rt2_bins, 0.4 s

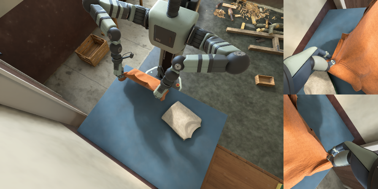R 426 -138 970, -26 4 -97, 95 20 -24, 0, tips 13 43 100, 19 47 106, 6 48 106, -11 41 102. L 423 133 971, -26 -3 -97, -95 20 25, 0, tips 16 -44 101, 18 -51 106, 4 -42 103, -10 -42 102. Base. Camera 737 241 1748, -30 -23 -93, -52 85 -5

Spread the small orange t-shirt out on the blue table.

0 167 127 113 125 122 117 255 128 128 128 128 128 128 128 128 128 128 128 128 166 128 112 130 123 138 255 128 128 128 128 128 128 128 128 128 128 128 128 128 128 128
